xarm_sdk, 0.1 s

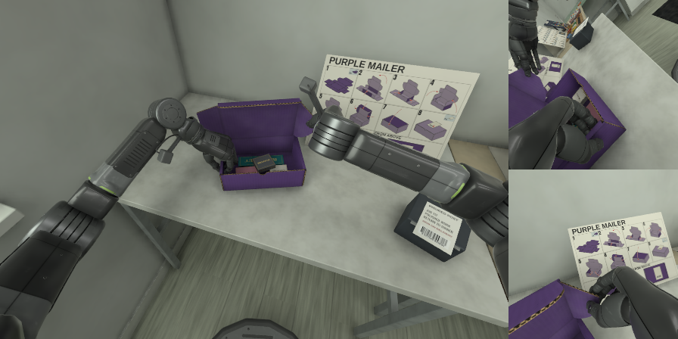R 614 -121 177, 61 38 -70, 62 -78 12, 0, tips 16 49 121, 22 60 125, 4 63 124, -13 58 121, -27 61 110. L 539 121 62, 16 -1 -99, 6 100 -1, 3, tips 16 -36 125, 22 -56 124, 4 -53 124, -13 -51 121, -27 -52 109. Base. Head 3 44. Camera 110 4 544, 67 4 -75, 5 -100 0
right.set_servo_cartesian([614.3, -120.7, 177.1, 170.1, -44.7, 45.6])
right.set_gripper_position(0)
right.move_thumb(16.3, 48.7, 121.4)
right.move_index(21.9, 60.1, 125.2)
right.move_middle(4.4, 62.7, 123.7)
right.move_ring(-12.8, 58.1, 121.5)
right.move_little(-27.4, 60.9, 109.6)
left.set_servo_cartesian([539.2, 120.9, 61.6, -179.7, 9.2, 176.9])
left.set_gripper_position(31)
left.move_thumb(15.8, -36.1, 124.5)
left.move_index(22.3, -55.7, 124.5)
left.move_middle(3.6, -53.4, 124.3)
left.move_ring(-13.0, -51.0, 121.1)
left.move_little(-27.0, -52.5, 109.2)
base.move(0.0, 0.0, 0.0)
head.move(3.0, 44.0)

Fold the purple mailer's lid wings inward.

right.set_servo_cartesian([612.8, -107.3, 175.2, 170.5, -44.5, 37.4])
right.move_thumb(19.5, 71.1, 108.6)
right.move_index(19.9, 40.7, 117.4)
right.move_middle(3.9, 57.7, 121.4)
right.move_ring(-12.8, 58.6, 121.6)
right.move_little(-27.5, 60.2, 109.6)
left.set_servo_cartesian([539.5, 118.9, 62.3, -179.4, 9.4, 177.0])
left.set_gripper_position(0)
left.move_thumb(23.1, -70.5, 107.4)
left.move_index(20.1, -40.2, 117.3)
left.move_middle(4.5, -44.6, 119.6)
left.move_ring(-12.0, -45.8, 118.5)
left.move_little(-27.1, -52.4, 109.2)
base.move(0.1, 0.1, 0.0)
